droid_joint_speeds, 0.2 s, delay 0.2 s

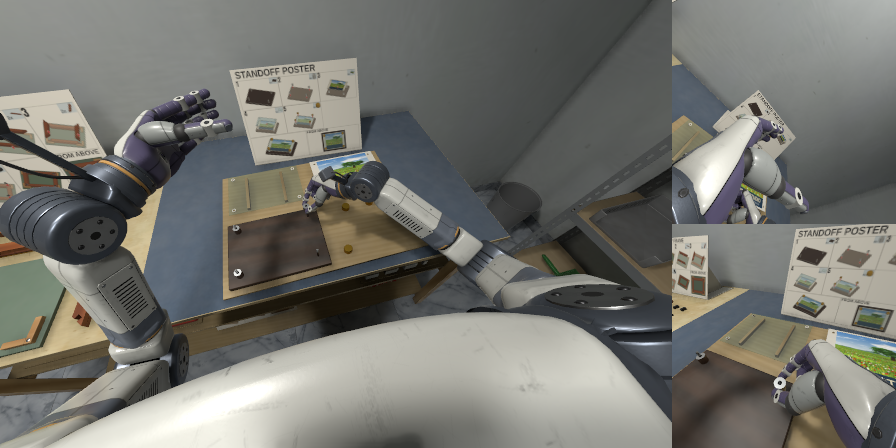R joints 27 31 -37 110 44 -59 51, 533 -43 74, -8 61 -79, 99 12 0, 6, tips 16 31 124, 16 59 126, 6 45 63, -10 43 56, -22 41 51. L joints 23 14 -6 142 36 -70 100, 485 75 398, 32 -95 7, -94 -31 10, 96, tips 15 12 123, 21 -106 124, 4 -106 125, -13 -107 122, -28 -104 102. Torso joints 704. Base. Head -15 56. Camera 119 -18 583, 54 -14 -83, -26 -97 0

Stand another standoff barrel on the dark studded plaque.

[-0.07, -0.02, -0.03, -0.09, -0.03, 0.13, -0.07, 1.00, 0.000, 0.000, 0.000, 0.000, 0.000, 0.000, 0.000, 0.000, 0.000, 0.000, 0.000, 0.000, 0.000, 0.000, 0.000, 0.00, 0.00, 0.00, 0.00, 0.00, 0.00, 0.00, 0.00, 0.000, 0.000, 0.000, 0.000, 0.000, 0.000, 0.000, 0.000, 0.000, 0.000, 0.000, 0.000, 0.000, 0.000, 0.000, 0.000, 0.000, 0.000, 0.00, 0.00, 0.00]
